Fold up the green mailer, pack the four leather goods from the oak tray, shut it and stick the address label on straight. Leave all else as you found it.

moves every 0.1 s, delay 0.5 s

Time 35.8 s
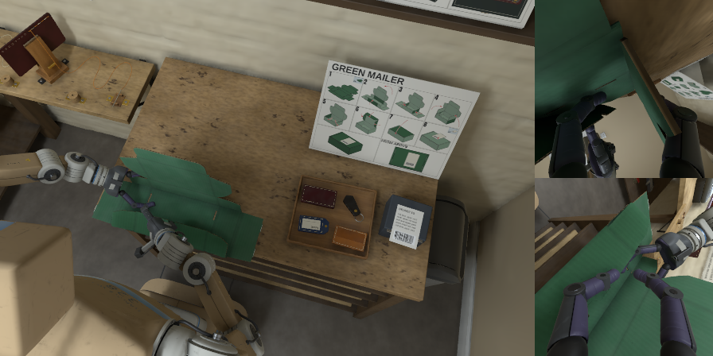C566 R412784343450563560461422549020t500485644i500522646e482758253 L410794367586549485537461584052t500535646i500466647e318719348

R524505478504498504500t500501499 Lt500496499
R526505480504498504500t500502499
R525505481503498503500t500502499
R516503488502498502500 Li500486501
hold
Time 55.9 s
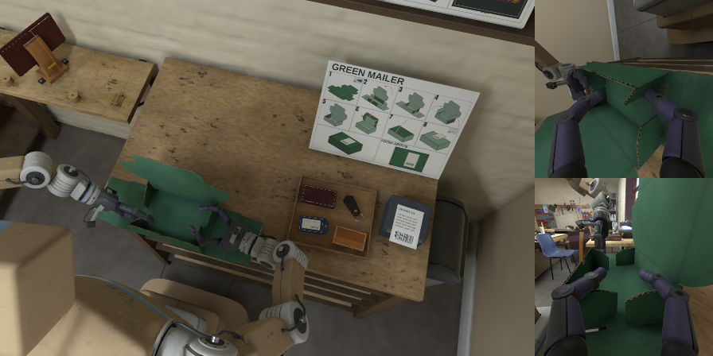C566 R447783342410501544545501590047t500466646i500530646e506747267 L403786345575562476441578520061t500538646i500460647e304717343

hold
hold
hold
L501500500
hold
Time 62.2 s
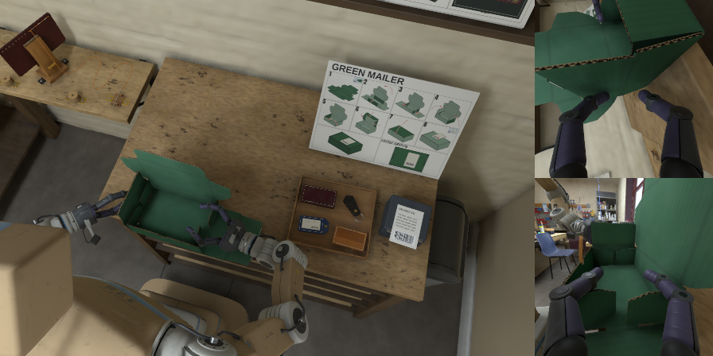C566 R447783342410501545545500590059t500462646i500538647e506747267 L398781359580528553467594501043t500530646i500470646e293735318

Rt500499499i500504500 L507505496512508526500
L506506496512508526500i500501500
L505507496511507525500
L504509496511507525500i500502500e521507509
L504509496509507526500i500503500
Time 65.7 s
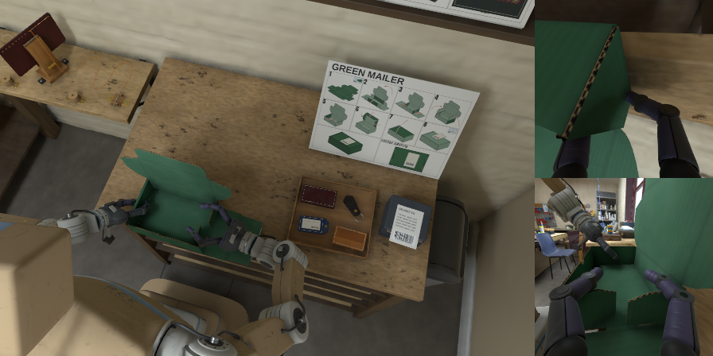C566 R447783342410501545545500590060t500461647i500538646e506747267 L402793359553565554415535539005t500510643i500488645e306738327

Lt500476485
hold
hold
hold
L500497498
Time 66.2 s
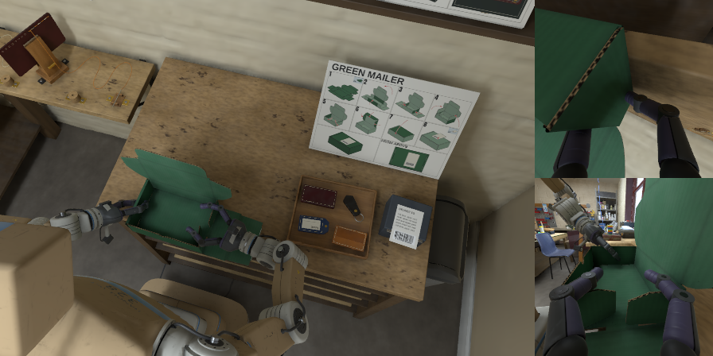C566 R447783342411501545545500589060t500462646i500538646e506747267 L402793359561560551421548538004t500509643i500488645e303737326

hold
Ri500505501
hold
Rt500498501
hold
R500506495t500500501i500501499
R500498495t500509498i500487497
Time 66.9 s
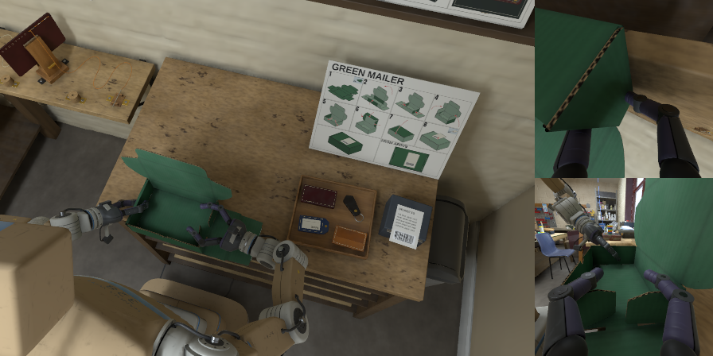C566 R447783343411501545545500589059t500462646i500538647e506747267 L402793359561561551420547538004t500508643i500488645e303737326

R499490495500499501500t500517496i500476494
R496483497504498498500t500521495i500470492
R492481501510495493500t500510498i500486497
R487484503517492486500t500498501i500503502 Lt500477487i500540471
R484487506523489480500t500487504i500519506
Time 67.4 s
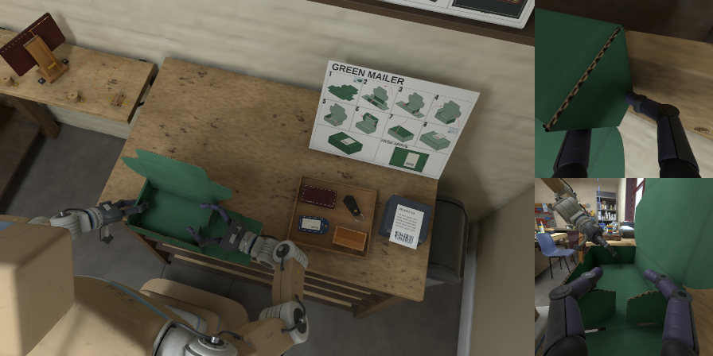C566 R447783342411502545545500589059t500462647i500537647e506747266 L402793359561561551420547538004t500508643i500488645e303737326

R482488507526488476500t500483504i500522505
R481488507527487475500t500489502
R479488508528487474500
R476489510529487473500 L500499498500500500500
R474490512527487475500 L500499498502500504500
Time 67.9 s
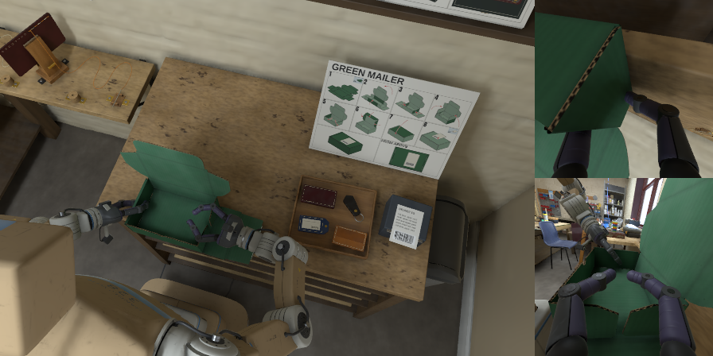C566 R442776343407511536532473591028t500475644i500520644e508745267 L402793359561560551421548538003t500508643i500488645e302736326

R472492513524488476500 L500499498503500507500
R470493516524489476500 L501499499503500509500
R466493518526488476500 L501499499503500510500
R465493519526488476500 L501498498503500510500
R465494519526488476500 L501498498503499510500
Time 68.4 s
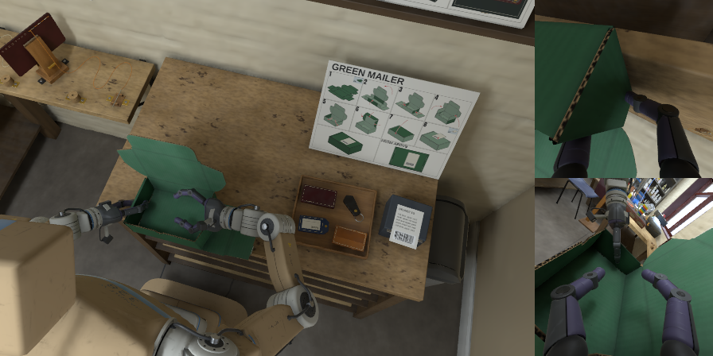C566 R432772348411536527494430571054t500464646i500535647e509739278 L402793358561561551421548538003t500508643i500489645e303737325

R466496517523490478500 L502499498503499510500
R468499515519492482500 L502499498503500510500
R471503511511496489500 L501499498503500510500
R475507508 L502499498503500510500t500481490i500531480
R486510503501500499500 L502499498504500510500t500487494i500523487
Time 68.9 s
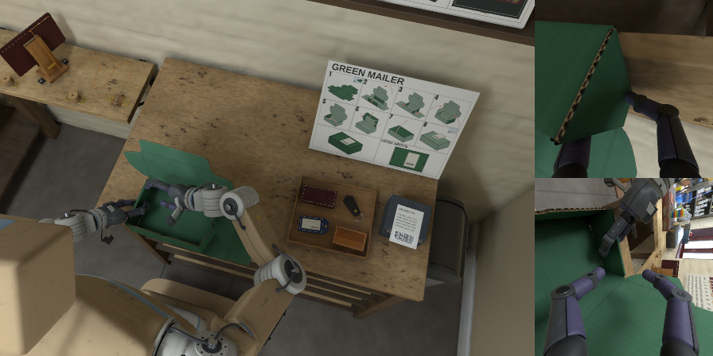C566 R416769358426559531448420530055t500464646i500535647e499732295 L402793358550567555414531541003t500509643i500489645e308739327

R496511500 L502499498504500510500t500492496i500515492
R501511498 L502499498503500510500t500489495i500517491
R501510498 L502499498503500509500t500485492i500521488
R501508497 L501499498502500506500t500481490i500525485
Rt500492501 Lt500478488i500528482
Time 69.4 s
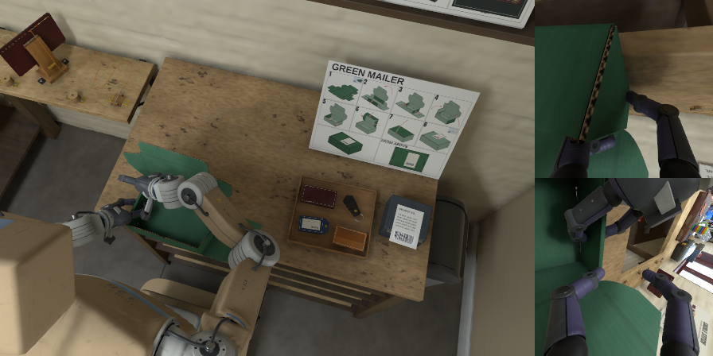C566 R401772366436567538429430506055t500464646i500535647e487729303 L402794358537572559410512542003t500510644i500490644e318740331

Rt500489502 Lt500476486i500532479
Rt500487502 Lt500473483i500535475
Rt500485502 Lt500477486i500532479
Rt500484502 Lt500483491i500525486
R500505498t500483503 Lt500489495i500517492
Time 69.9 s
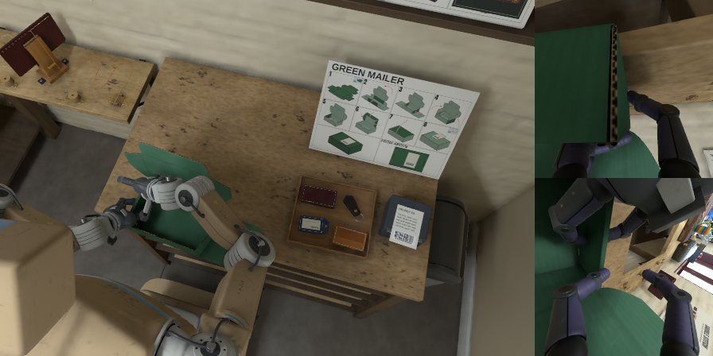C566 R401775366437567539429430506046t500472644i500535647e486730302 L402794358528573562409499542003t500510644i500491643e327737337

Rt500482503 Lt500493497i500511495
Rt500481503 Lt500495498i500507497
Rt500480502 Lt500497499i500502499
Rt500479502 Lt500501500i500498501
Rt500478502 Li500497501
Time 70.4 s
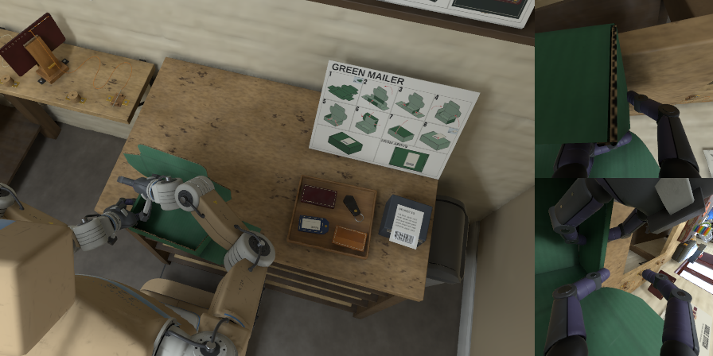C566 R401775366437567539429430505048t500471644i500535647e486730302 L402794358528573562409499542003t500510644i500491643e327737337

Rt500477501
Rt500476501 Lt500498500i500500501
Rt500476501
Rt500476501
Rt500475501 Li500502500
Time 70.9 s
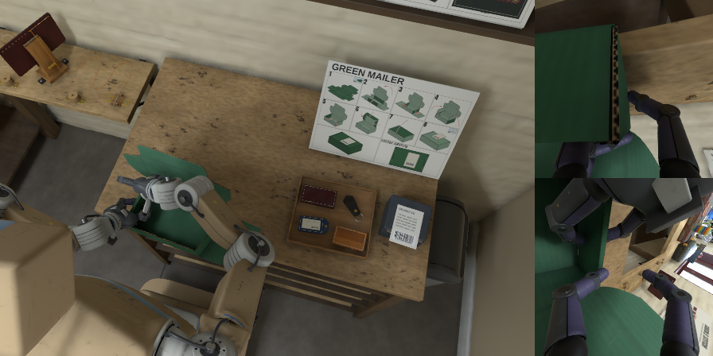C566 R401775366437567539429430506049t500469645i500535647e486729302 L402794358528573562409499542007t500513645i500489644e327737337

Lt500498500
Rt500474501
Rt500474500 L500500499t500497499
Rt500480501i500499500 Li500502499
R503503497t500497502i500495500 Lt500499500i500501500
R504494495t500501501 Lt500501500i500499500
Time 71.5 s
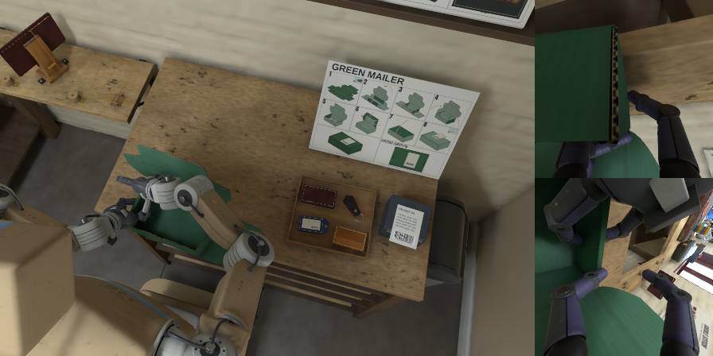C566 R400774366437567539429430505051t500468645i500535647e486729302 L402794358528573562409499542008t500513645i500488646e327737337

R509486491499502503500t500502500i500494499 L500498498501502499500t500503500i500497500
R515482487499504506500t500513497i500482495 L499496498502507498500t500505500i500495500
R527486478497508510500t500520494i500472490 L499495498502510498500t500509500i500491500
R540491468495514515500t500498501i500504501e547522456 L498495498501511498500i500493501
R549496462494517519500e553524439 L498495498501511498500i500495501
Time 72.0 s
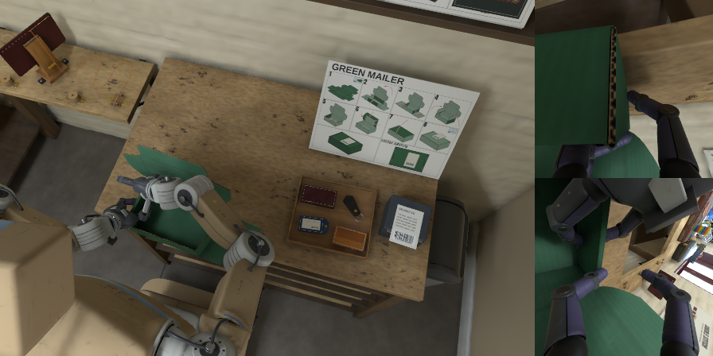C566 R401774365437568538429430506047t500468646i500532647e487729302 L402794359528573562409499542008t500512645i500488646e326737337

R552497460494518520500 L498496498502511497500t500502501
R552497460495518520500 L499488498500511495500
R551497461495518521500 L499475499497511493500
R550497461495518521500 L499467499495510492500
R551497461495518520500 L499467499493510492500
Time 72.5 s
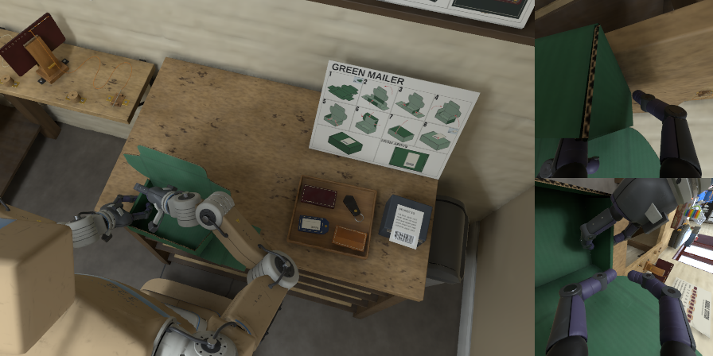C566 R416768353433557547446419522032t500474645i500523645e505737285 L402793359539571558417500556026t500522645i500479646e315738332

R550497462495518520500 L504474497487507493500
R549497462495518520500 L510481494478504494500
R545503462495519520500 L514488492472500496500
R538511461495519521500 L516491492468499497500
R528524461495520521500 L518493491467498498500
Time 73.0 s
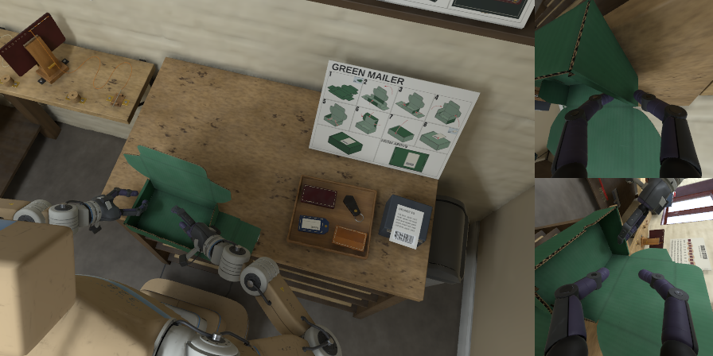C566 R442766333434539564487410542043t500470646i500530646e524737244 L402781358557568546429512569028t500523646i500478647e302728334

R518536461495521521500 L519494490466498498500
R510544461495521521500e467518467 L519498490470499498500
R506548460495521521500 L518503491477499499500
R503537469496516516500 L516511493486499501500
R500519483 L515519493493499503500
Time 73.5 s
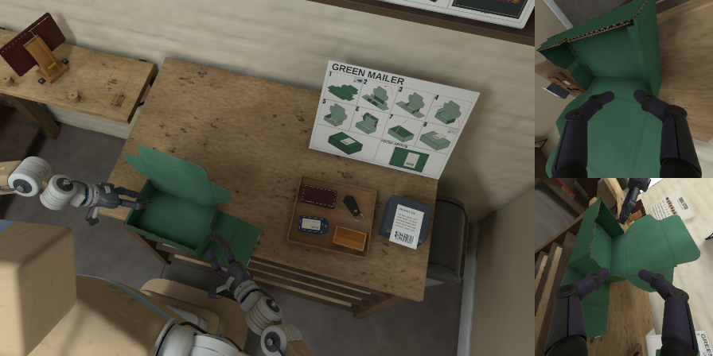C566 R463770314446524580533419547043t500470646i500530646e528723217 L409775354563576512432548556028t500523646i500478647e310718345

L515524494498500503500
L516526495501500504500
L514526494
L509522495501500503500
L504518497
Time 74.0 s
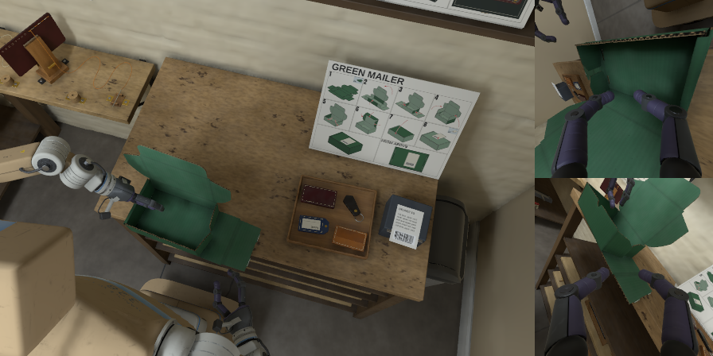C566 R467788299464517592567437538043t500470646i500530646e513731205 L418779348563577486430563534028t500523646i500478647e322720349

R499499499 L501514499
L499510499
L499505498501500500500
L500503498t500506502
Lt500508502
